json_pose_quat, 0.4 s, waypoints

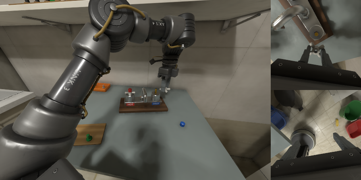R 399 -377 118, 0 0 -100, 0 -100 0, 110. L 579 128 136, 0 0 -100, 98 -20 0, 33. Base. Head 31 29. Camera 128 46 368, 75 45 -49, 51 -86 0
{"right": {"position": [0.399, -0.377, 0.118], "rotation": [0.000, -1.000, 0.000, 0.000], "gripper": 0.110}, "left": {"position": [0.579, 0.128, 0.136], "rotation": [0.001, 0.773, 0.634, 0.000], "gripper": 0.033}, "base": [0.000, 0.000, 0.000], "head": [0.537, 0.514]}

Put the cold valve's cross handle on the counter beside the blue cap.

{"right": {"position": [0.399, -0.376, 0.118]}, "left": {"position": [0.579, 0.051, 0.060], "rotation": [0.003, 0.773, 0.634, -0.001], "gripper": 0.019}, "head": [0.535, 0.515]}
